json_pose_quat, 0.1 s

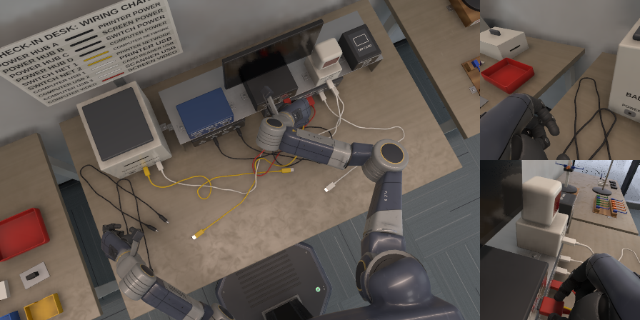R 591 -269 897, 45 -6 -89, -8 -100 3, 5, tips 13 33 123, 15 62 125, 7 45 62, -10 43 56, -22 42 51. L 456 331 874, 38 -29 -88, -61 -79 0, 13, tips 17 -27 107, 17 -67 108, 7 -43 74, -10 -40 66, -22 -39 59. Base. Camera 302 36 1996, 17 -8 -98, -42 -91 0
{"right": {"position": [0.591, -0.269, 0.897], "rotation": [0.022, 0.971, -0.036, 0.235], "gripper": 0.005, "thumb": [0.013, 0.033, 0.123], "index": [0.015, 0.062, 0.125], "middle": [0.007, 0.045, 0.062], "ring": [-0.010, 0.043, 0.056], "little": [-0.022, 0.042, 0.051]}, "left": {"position": [0.456, 0.331, 0.874], "rotation": [0.078, 0.918, -0.311, 0.232], "gripper": 0.013, "thumb": [0.017, -0.027, 0.107], "index": [0.017, -0.067, 0.108], "middle": [0.007, -0.043, 0.074], "ring": [-0.010, -0.040, 0.066], "little": [-0.022, -0.039, 0.059]}, "base": [0.000, 0.000, 0.000]}

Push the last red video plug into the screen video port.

{"right": {"position": [0.598, -0.268, 0.897], "rotation": [0.020, 0.970, -0.034, 0.239], "gripper": 0.000, "thumb": [0.021, 0.063, 0.110], "index": [0.022, 0.029, 0.109], "middle": [0.006, 0.045, 0.062]}, "left": {"position": [0.457, 0.331, 0.873], "rotation": [0.078, 0.919, -0.311, 0.231], "index": [0.017, -0.068, 0.108], "middle": [0.007, -0.043, 0.075], "little": [-0.022, -0.039, 0.060]}}
